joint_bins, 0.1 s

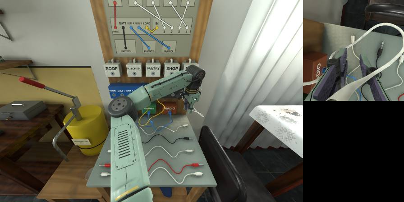R joints -24 102 74 90 -96 -94 11, 756 -236 190, 17 -14 -97, -97 -18 -15, 24. Torso joints 608. Base. Head 0 33. Camera 245 0 579, 84 0 -54, 0 -100 0

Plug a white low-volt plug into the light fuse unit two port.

129 121 134 128 135 134 129 50 128 128 128 128 128 128
